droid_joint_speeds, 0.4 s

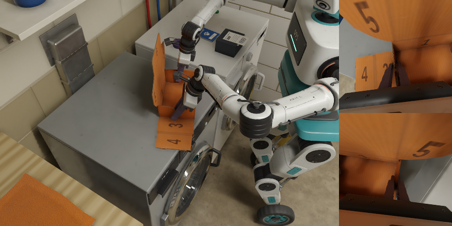R joints 95 21 -107 80 -92 71 -119, 568 -103 32, 18 -1 -98, -3 -100 0, 9. L joints 89 30 -103 97 -117 68 -107, 571 119 24, 42 -1 -91, -3 -100 0, 19. Torso joints 362. Base. Camera 514 920 962, 6 -65 -75, -100 -8 -1

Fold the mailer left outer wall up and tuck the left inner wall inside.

[0.00, -0.01, 0.00, -0.01, 0.00, 0.00, 0.00, 1.00, 0.21, 0.16, 0.13, 0.28, 0.24, 0.22, 0.02, 0.81, 0.002, 0.000, 0.000, 0.000]
